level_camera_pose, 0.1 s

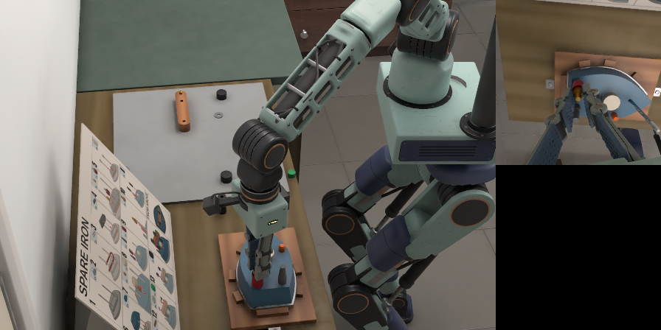R 24 1090 955, 0 100 0, -46 0 89, 16. Base. Camera 1988, 0 66 75, 100 -1 0
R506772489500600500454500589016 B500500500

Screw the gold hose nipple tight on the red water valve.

R506772489500600500493500600009
